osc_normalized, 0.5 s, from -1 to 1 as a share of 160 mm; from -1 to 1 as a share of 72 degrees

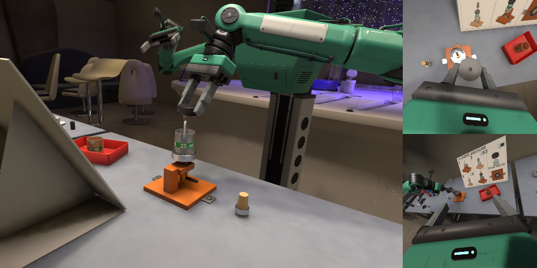R 537 -165 324, 69 63 -36, 57 -77 -28, 110. L 670 223 177, 49 -1 -87, -2 -100 1, 53. Camera 1006 665 275, -62 -74 -28, -78 63 6

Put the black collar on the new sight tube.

[-0.001, 0.002, 0.001, 0.000, 0.000, 0.000, -1.00, 0.216, 0.222, 0.020, 0.003, 0.003, 0.030, 0.13]
